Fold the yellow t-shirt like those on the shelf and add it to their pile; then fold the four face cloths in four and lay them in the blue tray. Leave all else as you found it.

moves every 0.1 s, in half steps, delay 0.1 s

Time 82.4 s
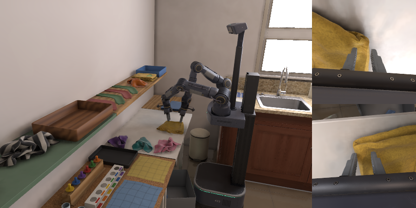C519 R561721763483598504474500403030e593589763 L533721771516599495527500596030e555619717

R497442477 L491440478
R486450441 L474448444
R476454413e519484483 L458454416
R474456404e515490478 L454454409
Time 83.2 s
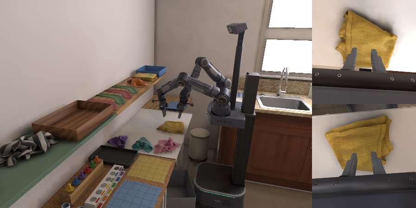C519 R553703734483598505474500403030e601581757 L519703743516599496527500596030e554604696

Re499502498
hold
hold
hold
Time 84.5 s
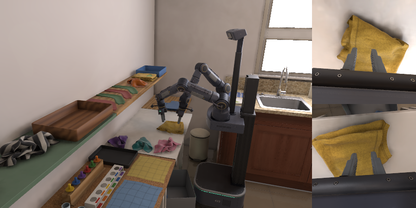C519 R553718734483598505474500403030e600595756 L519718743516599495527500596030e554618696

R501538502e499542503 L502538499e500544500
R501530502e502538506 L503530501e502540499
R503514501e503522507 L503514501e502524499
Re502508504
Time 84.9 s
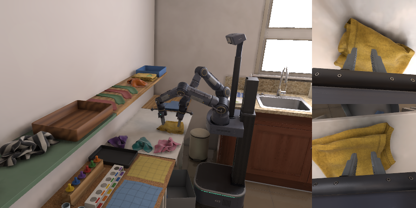C519 R553724734483598504474500403030e601602757 L519724743517599495527500596030e554626696

R502498499
hold
hold
R496510491 L498512490502500510497
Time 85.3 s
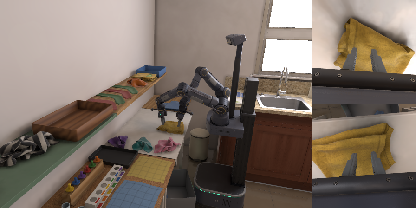C519 R553724734483598505474500403030e601602757 L519724743516599495527500596030e554625696

R491520480500500504500 L498522479506500519495
R488526472 L496528471508498523500
R489524474502500506500 L498526475507498521500
R491524484 L498524486504500516500
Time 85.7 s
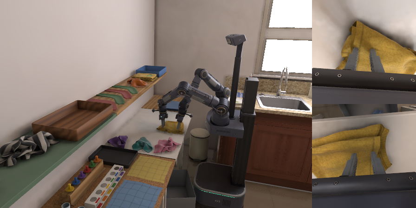C519 R551729729481598505474500404030e600607751 L518729739503600500526500597025e555622691

R498522494 L502522495
R501520502498500501500 L503520501
R501518502 L503520501
R503512501 L500512500
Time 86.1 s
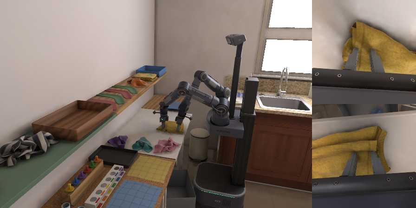C519 R550733728480598505474500404030e598610749 L518734738500600501526499596025e554623691

hold
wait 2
R503504501500500500490 L503506501500500500490
L503506501500500500490
L504506498497500499490
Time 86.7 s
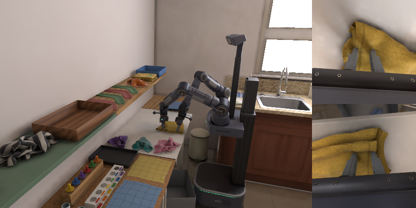C519 R550733728480598505474500404030e598610748 L518734738500600501526499597023e554623691

hold
L504506498500500500492
L504506500500500500500
R503502501500500500490
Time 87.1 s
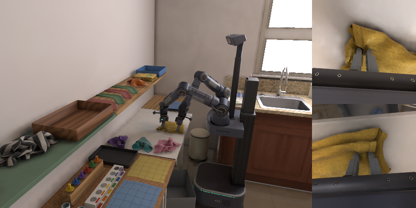C519 R550733729480598505474500404014e598610748 L518734738499600501526500597009e554623691

hold
R503504501500500500497 L502506499
hold
hold
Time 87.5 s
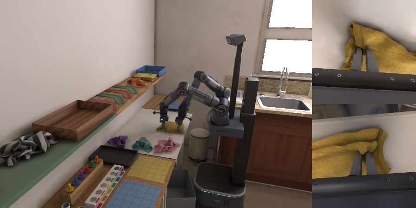C519 R550733729480598506474500403009e598610748 L518734738500600500526500597009e554623692

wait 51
R504486509 L505486507
R507466517 L508466514
R509454520498500501495 L509452522500500500495
R509450520 L510448524
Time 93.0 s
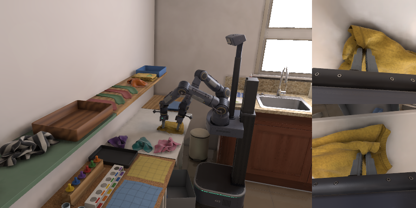C519 R551727732480598505474499403006e601606752 L519727741500600500526500597007e556620692

R509452520500500500500 L509450522
R506456519 L506452519
R505472513 L505468511
hold
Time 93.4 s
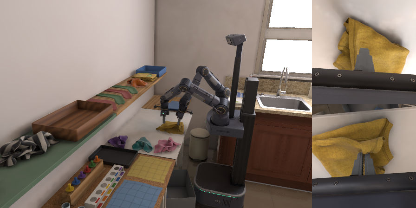C519 R552720735480598505474500403003e604599756 L520719744500600500526500597000e558615692

R503498501
L503500501
hold
L503498501
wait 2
L485508496500500500513
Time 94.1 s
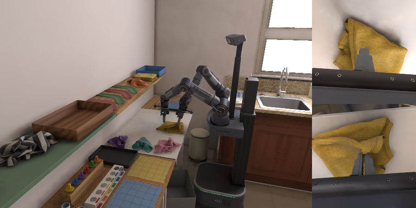C519 R552719735480598505474500403003e604599757 L520719744500600500526500597000e558615692

L470518491500500500527
L462524488
L463522490500500500540
L463520490
